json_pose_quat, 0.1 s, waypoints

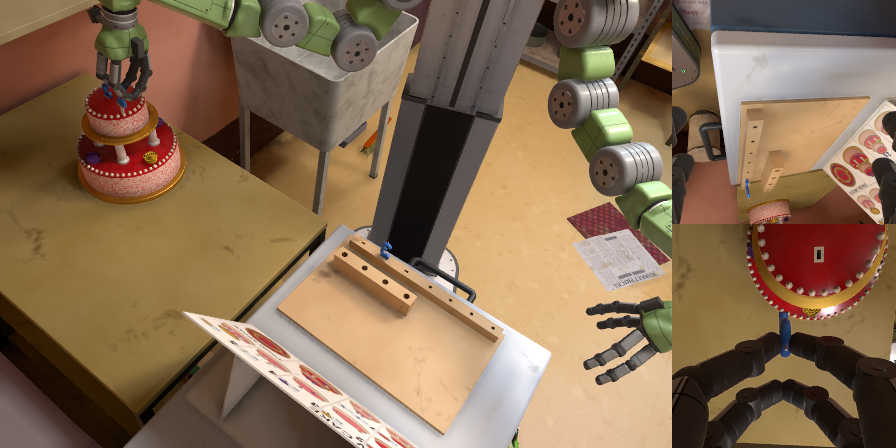R 394 -665 311, 6 -12 -99, -92 37 -10, 2, tips 19 -7 146, 18 10 146, -18 4 146, -18 -6 145. L 577 344 160, 10 -58 -81, 95 -19 25, 126, tips 19 74 146, 18 -74 146, -18 -74 146, -18 74 146. Base. Camera 1152 -87 990, -63 -9 -77, -26 96 10
{"right": {"position": [0.394, -0.665, 0.311], "rotation": [0.009, 0.557, -0.828, 0.066], "gripper": 0.002, "thumb": [0.019, -0.007, 0.146], "index": [0.018, 0.010, 0.146], "middle": [-0.018, 0.004, 0.146], "ring": [-0.018, -0.006, 0.145]}, "left": {"position": [0.577, 0.344, 0.160], "rotation": [0.272, 0.757, 0.576, -0.143], "gripper": 0.126, "thumb": [0.019, 0.074, 0.146], "index": [0.018, -0.074, 0.146], "middle": [-0.018, -0.074, 0.146], "ring": [-0.018, 0.074, 0.146]}, "base": [0.000, 0.000, 0.000]}

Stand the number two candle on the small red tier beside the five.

{"right": {"position": [0.359, -0.701, 0.317], "rotation": [0.012, 0.559, -0.829, 0.013], "gripper": 0.000, "thumb": [0.019, 0.010, 0.137], "index": [0.018, -0.016, 0.132], "middle": [-0.018, -0.020, 0.131], "ring": [-0.018, 0.017, 0.132]}, "left": {"position": [0.577, 0.345, 0.160], "rotation": [0.269, 0.758, 0.576, -0.145], "thumb": [0.019, 0.075, 0.146]}}
